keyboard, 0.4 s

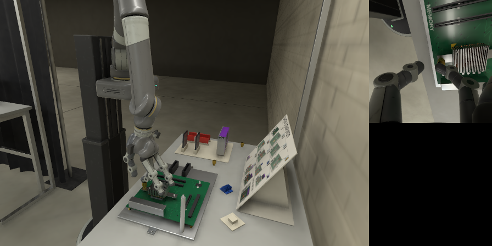R -152 474 719, -11 99 6, 85 13 -52, 22, tips 0 -26 176, 30 125 157, 0 20 177, -30 124 157. Base. Camera 566, 1 34 94, 100 -3 0

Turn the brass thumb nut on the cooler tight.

> d17 w10 e49 z11 middle 0 3 0
